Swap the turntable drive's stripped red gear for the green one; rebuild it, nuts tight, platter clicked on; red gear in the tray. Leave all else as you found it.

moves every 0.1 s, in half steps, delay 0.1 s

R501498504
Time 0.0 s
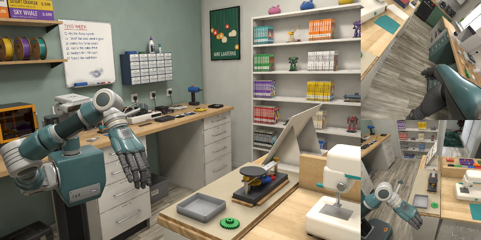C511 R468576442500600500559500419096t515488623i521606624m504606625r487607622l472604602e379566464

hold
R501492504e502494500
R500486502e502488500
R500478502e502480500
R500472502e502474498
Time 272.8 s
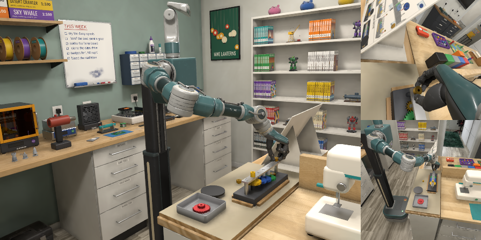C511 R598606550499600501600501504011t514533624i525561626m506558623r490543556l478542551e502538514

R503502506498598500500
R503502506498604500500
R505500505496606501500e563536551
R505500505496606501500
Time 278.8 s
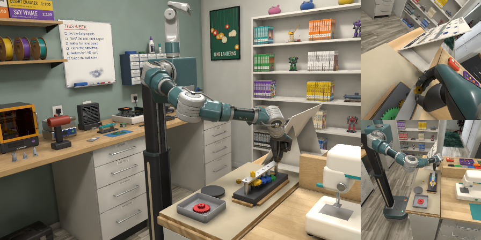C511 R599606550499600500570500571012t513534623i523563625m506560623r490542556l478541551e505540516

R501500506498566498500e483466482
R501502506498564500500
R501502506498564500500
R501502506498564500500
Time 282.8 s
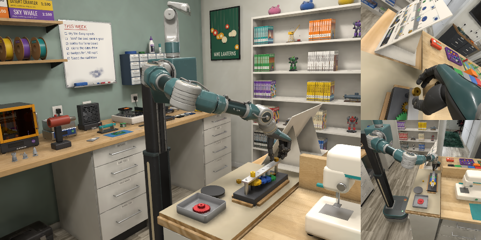C511 R599605550500600499583500556032t515523624i524570625m506570625r490540566l479539559e505534514

R499500506500416500500e539566541
R499500504500406500500
R501498504500400500500
R501498504500394500500
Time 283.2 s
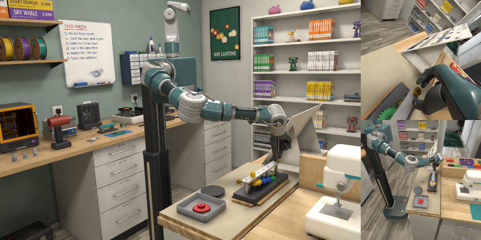C511 R599605550500600500534500594032t515523624i524570625m506570625r490540566l479539559e517543524

R499498504500392500500
R498498502500394500500e605470601
R498498500498394498500
R500500500498406498500t500505500i500495500m500495500
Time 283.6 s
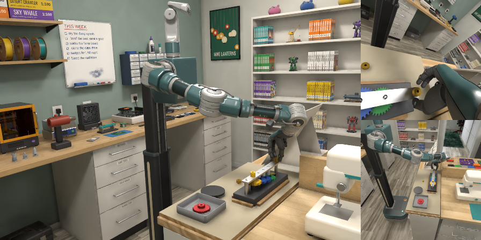C511 R599605551500600501458499591032t515523624i524570625m506570625r490540566l479539559e538539543

R496506503498434500500t500510500i500490500m500489500
R494504503496464501500t500503500i499499500m500498500e542496591
R492500499496484501500t501511497i499495499m500495498r500500498l500500499
Rt502519493i498491497m499492496r500500497l500500497
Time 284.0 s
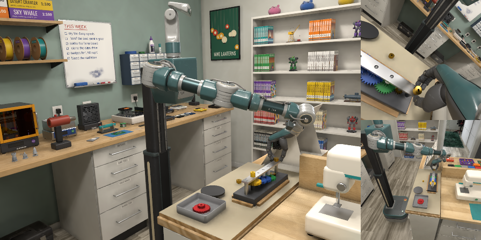C511 R600606551500600501425499566020t515530624i524565625m507564625r490540566l479539559e547537562

R494498499t503527490i498485496m499486495r500500497
R494498501498508500500m499489496r500500497l501500497e493500479
R494498501498522500500t504523491i498486495r500500497l501501498e473502444
R492500501498546500500t504523491i498484495r500500497l501501498
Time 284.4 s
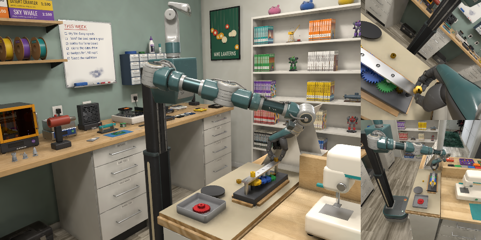C511 R600606551500600500427500568011t514535623i524563625m505558623r490540562l479539556e545537556

R492500501498576498500r500500497l500500498
R492498501500596500500t505524490r500500497l500500498e411518382
R492498501500606500500e402518392
R494500503500610500500t507525490i497487495r500501498l500501498e396518405
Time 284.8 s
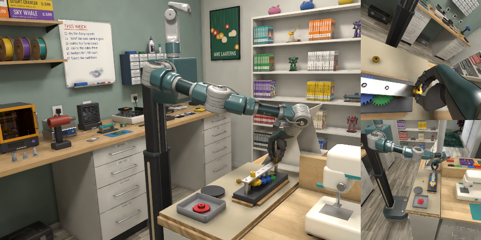C511 R600606551500600499474501597010t512535623i525562625m505558623r490540559l479540553e528541533

R494500503500612500500
R495500505500608500500
R495500505500596500500t508524490i497486495r499501499l500501499e426492451
R497500507500586500500
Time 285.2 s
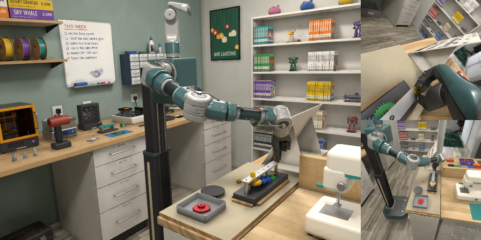C511 R599606550500600499550501586010t512535623i524562625m505558624r491541557l479541552e509541518

R497500507500580500500
R497500507500574498500t508524490i497485494r500501499
R497500509500570498500e476500490
R499500508500572500500e476538502
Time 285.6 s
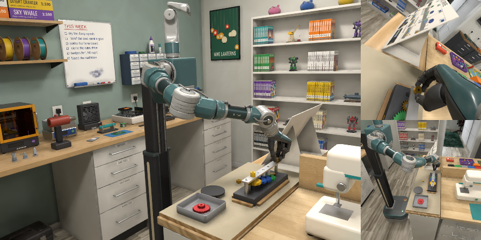C511 R599606550500600499589501546010t513535623i524563625m505558623r490542556l478542551e502538514

R500500510500578500500e476576518
R501500508500584498500e485588531
R501500508500594498500e506574538
R503500506500602500500t509525489m500494497r500501499
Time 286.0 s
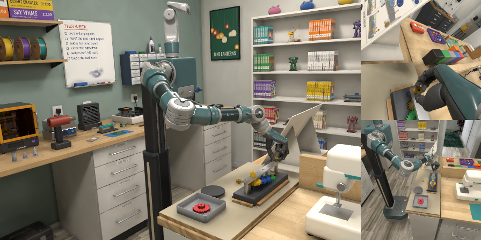C511 R598606550500600500600500490010t512535623i524562625m505558623r490542556l478542551e499553519

R503498506500586498500
R503498504498560498500t513525489
R503498504498532500500
hold
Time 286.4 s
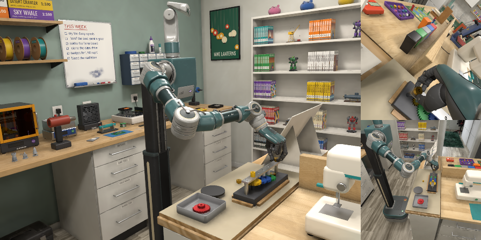C511 R598606551500600500581500441009t508536623i525561624m505559624r490543556l478542551e505559525

R502498502500504498500t517525490i496486495m500492497
hold
hold
R504498501500518500500t518526489
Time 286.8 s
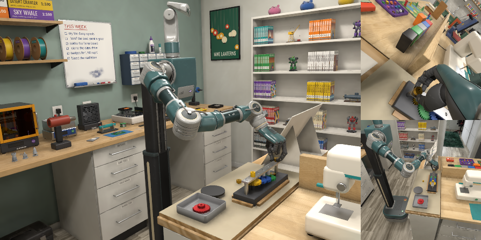C511 R598606551500600500579500439010t509535623i524561625m505559624r490543556l478542551e505559525

R502498502500532500500
R502498502500530500500
R502498502500522500500
R502498500500526498500
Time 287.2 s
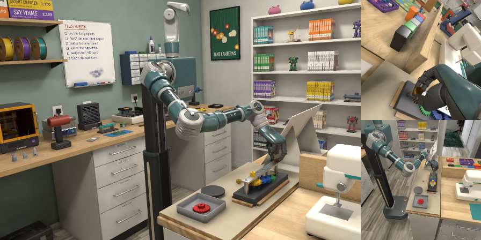C511 R599606551500600500568500427012t517533624i523561625m505559624r490543556l478542551e509561529

R502498500500532498500e521504517
R502498500498524500500t510527488
R502498500498512500500
hold
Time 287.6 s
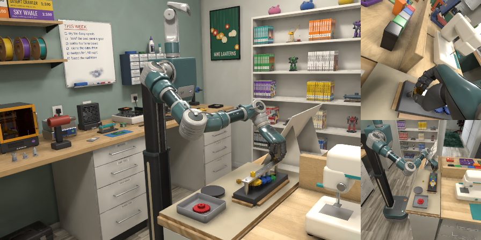C511 R599606551499600500556500417013t517533624i523561625m505560624r490543556l478542551e512562531

hold
R502498500500516498500
R502498502500530498500t509527488i498486495
R502498502500530500500
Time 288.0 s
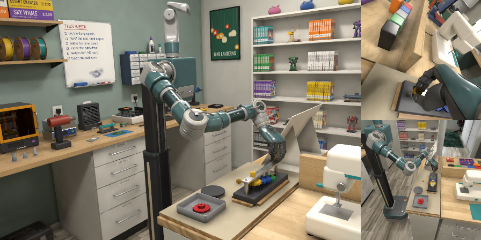C511 R598606551500600500549500413012t517533624i523561625m505559624r490543556l478542551e513563533

R504498501500524500500
R502498502498528498500t508528488m501493497
R500498500498532498500t502523490i498488495m501494497
R500498500500522500500t499524490m501493497
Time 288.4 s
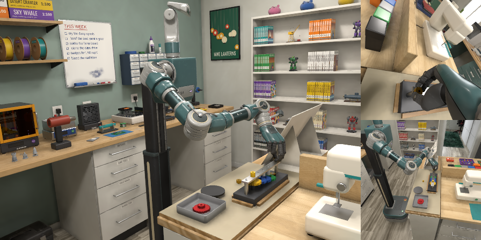C511 R599606551500600500531500405011t522534624i523560625m505559624r490543556l478542551e517564538

R500498500500510500500t500526489i498487495m500491496
hold
Rt500525489
Rt500519493i498491497m500492497
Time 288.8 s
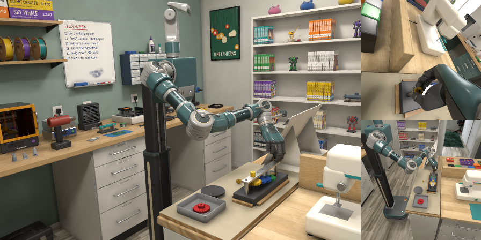C511 R599606551500600500525500403012t520534624i523561625m505560625r490543556l478542551e518564539

Rt500507498i499497499m500497499
Rt500499500i500501500m500501500
Rt500499500i500501500
Rt500499500i500502500m500502500
Rt500499499i500502500m500503500
Rt499495499i500506500m500506500r500499501l500499501
Rt497492500i500507501m500507501r500499502
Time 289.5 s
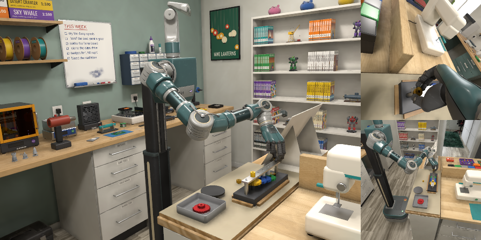C511 R599606551500600500524500403019t520530624i523563625m505563625r490543556l478542551e518564538

Rt495492500r500499505l500498505
Rt496496500m501503500r500499504
R501496504t498499501r500499507
R501484504t499501501l501499503
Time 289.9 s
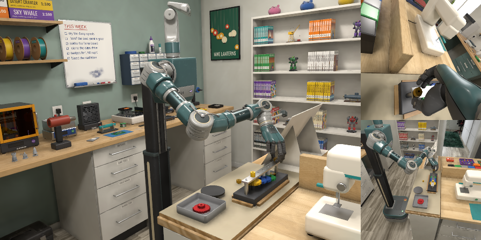C511 R599606550500600500524500403032t516522624i523570626m506570625r490541560l478539555e518564538

R494470503500496500500m500501500r500499504l501499503
R469468499500480500500r500500502e472484462
R443472495500458500500
R430486493500430500500l500501501
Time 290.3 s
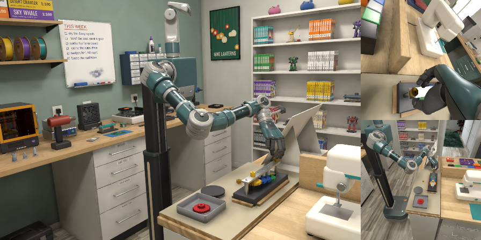C511 R595601550500600500534500406032t515523625i523570626m506570625r490540565l479538558e511562531

R430504495502410500500
R435518496502400500500e371466425
R439526499502396500500e377456438
R445534500500396500500e389452453
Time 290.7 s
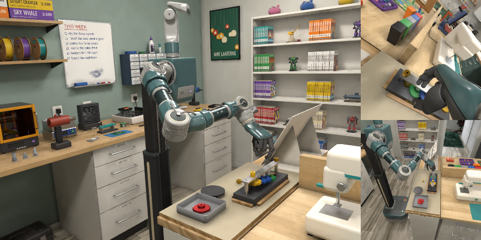C511 R580602548500600500585500447032t515523625i523570626m506571625r490541566l479539559e485555516

R449540498502398500500e409450464
R455536499502408500500e441444471
R463532498502420500500e466448477
R465532497502426500500e483458484
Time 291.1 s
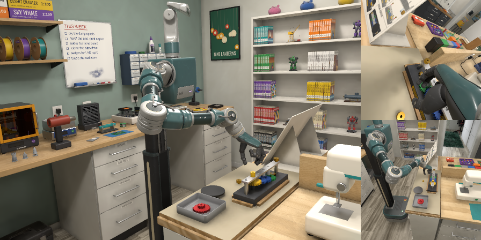C511 R569610548499600499599501515032t515523625i523570626m506571625r490541566l479539559e472545509

R463536496502430500500
R461536496502434500500
R465532497502448498500
R469526499502470498500
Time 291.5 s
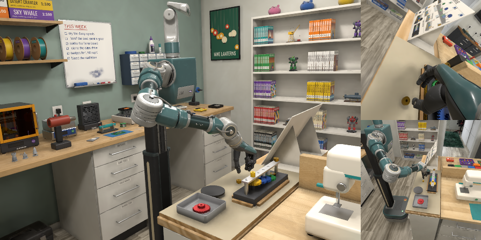C511 R562617547500600500580500560032t515523625i523570626m506571625r490541566l479539559e470541508

R480518501500486500500
hold
hold
hold
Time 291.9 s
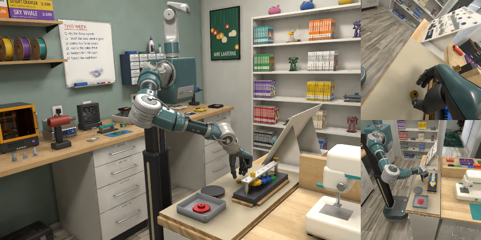C511 R558620547500600500574500568032t515523625i523570626m506571625r490541566l479539559e469542509

R498502502
R498512498500498500500
R497524496
R498528498500498500500
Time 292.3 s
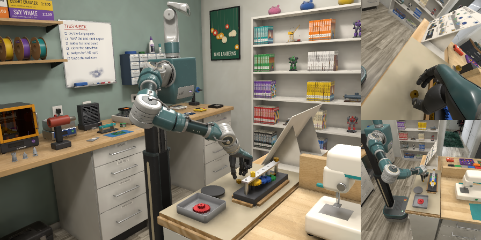C511 R558622546500600500573500568032t515523625i523570626m506571625r490541566l479539559e469543509

R498526500
R498516502
hold
hold
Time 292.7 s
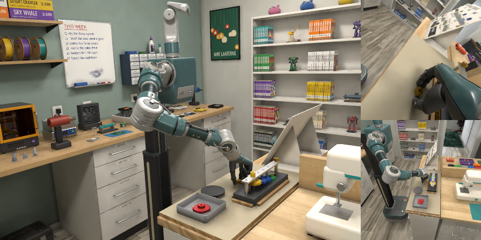C511 R558627545500600500573500569032t515523625i523570626m506571625r490541566l479539559e470545510

Rt500504500i501496500m500498501
Rt500509500i501491500m500492501
R501500504t500511500i500494500m500488500
Rt500505499i500493499m500494499
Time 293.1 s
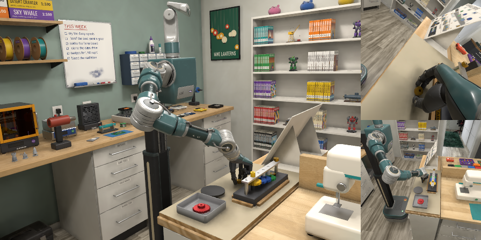C511 R558627545500600500573500569018t515531625i524563626m506564626r490541566l479539559e470545510

Rt500503499i500497499m500497499
Rt500505498i500497499
Rt500510497i499496499m500496498r500500497l500500498
Rt500509498i499497499l501500497
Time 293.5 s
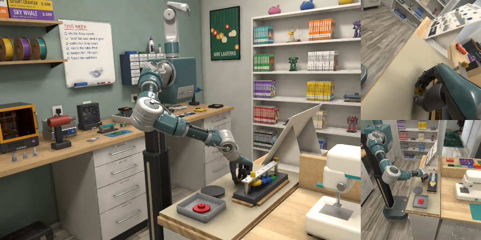C511 R558627545500600500573500569015t515532624i524561625m506563626r490541565l479539559e470545510

Rt501507498r500500497
Ri499496499r500500497l501501498
Rl500500498
Rr500500497l500500498
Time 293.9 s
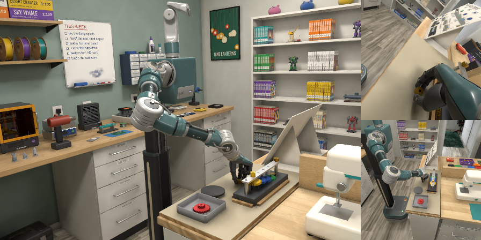C511 R558627545500600500573500569015t515532624i524561625m506562625r490541561l479540555e470545510

hold
R498496502r500500497l500501498
R500484500
R501468496500496500500
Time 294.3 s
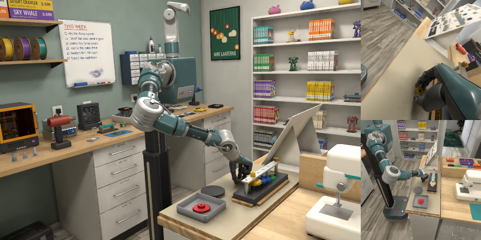C511 R558626545500600500573500569015t515532624i524561625m506562625r491540558l479540553e470545509

R501452480500480500500r499501499l500501498
R500442462500460500500
R503440453500432500500e536480494
R503446455500410500500t500509498m500495499r500501499e564484498
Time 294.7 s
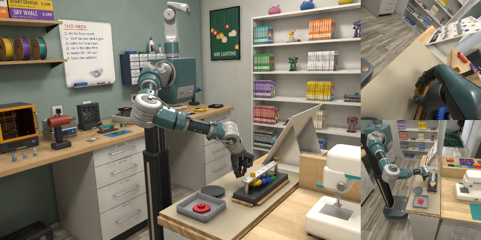C511 R558615538500600500550500587015t515532624i524561625m506562625r490541557l478541551e472541508

R503450457502400500500t501510497i499495498m500495498e582486503
R503452457502396502500t501511497r500501499e591486510
R501452457500396502500m499494498r500501499e593480514
R501454455498398500500e590474516
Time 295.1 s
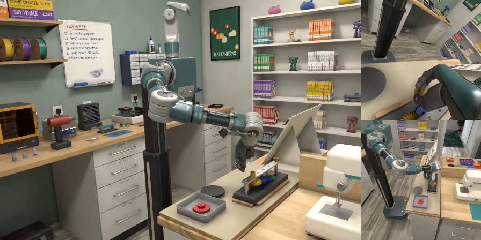C511 R559605528501600501478500598014t515532624i524561625m506562625r490542556l478541551e490537510

R500458451498398500500e584474519
R500466447498398502500e574474521
R501480441498404502500e566472520
R502494437498414502500e553464518
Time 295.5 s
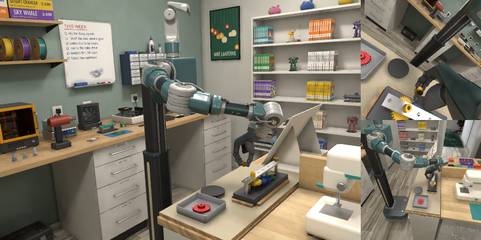C511 R559598516501600501418500558014t515532624i524561625m506562626r490543556l478541551e504531513

R500508451498444502500e539478514
R499514470498474500500
R498512488498490500500t500509498i500496499m500496498
Rt500507498i500497499
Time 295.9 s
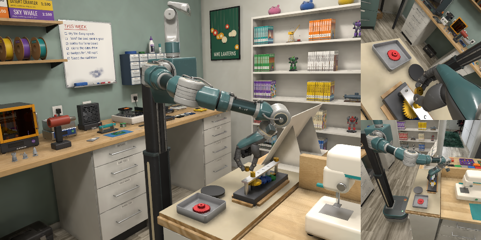C511 R559600508500600501406500534014t515532624i524561625m506562625r490543556l478541551e508529515

hold
hold
Rm500497499
R498500500
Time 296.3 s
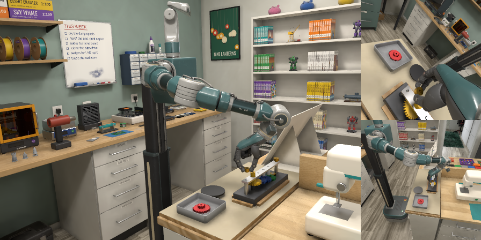C511 R559600508500600500406500533014t515532624i524561625m506562625r490543556l478541551e509529515

R497504492
R494508485
R493514483
R494514487
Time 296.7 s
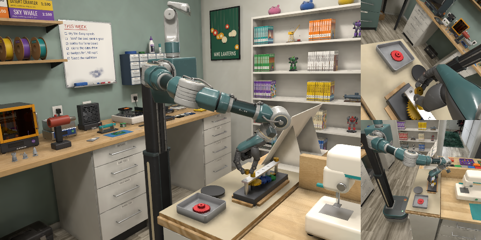C511 R558602505500600500406500533015t515532624i524561625m506562625r490543556l478541551e509530515

R495508495
R498502500
hold
hold
R499498504
